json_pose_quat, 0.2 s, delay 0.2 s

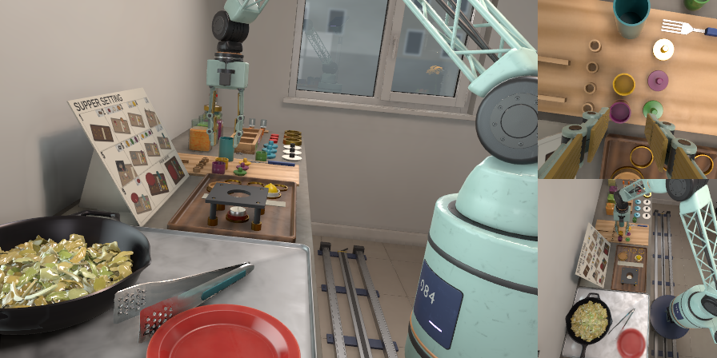R 480 -704 122, 0 3 -100, -97 24 1, 58. Base. Camera 596 599 385, -20 -94 -28, -98 18 9
{"arm": {"position": [0.480, -0.704, 0.122], "rotation": [0.008, -0.617, 0.787, 0.012], "gripper": 0.058}, "base": [0.000, 0.000, 0.000]}

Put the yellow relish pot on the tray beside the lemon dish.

{"arm": {"position": [0.480, -0.755, 0.084], "rotation": [0.003, -0.617, 0.787, 0.003]}}
